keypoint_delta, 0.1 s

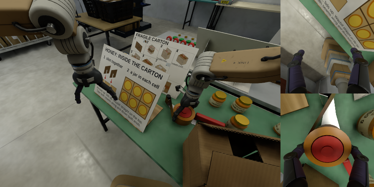R 221 505 334, -1 100 -1, 86 1 51, 102, tips 0 -59 146, 0 60 147. L -177 358 308, 0 100 1, 99 0 12, 126, tips 0 74 146, 0 -74 147. Base. Camera 537, 0 72 69, 100 0 0

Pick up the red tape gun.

R500499500515501510485500492t500527500i500458497 Lt500500500i500500501
